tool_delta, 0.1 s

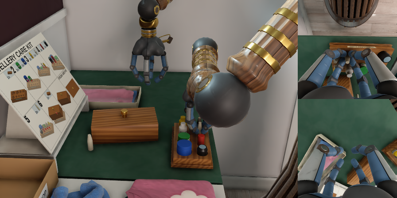R -3 518 1255, 0 100 0, -14 0 -99, 43, tips 0 -31 179, 30 0 179, 0 31 179, -31 0 179. L 174 597 991, 0 100 0, 67 0 -75, 16, tips 0 18 178, 17 0 179, 1 -17 179, -18 1 179. Base. Camera 652, 0 44 90, 100 1 0

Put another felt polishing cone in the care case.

R500500500500500500501i500500500m500501500r500500500 L500501501500500500504t500502499i502500499m500498499r498500499 B500500500
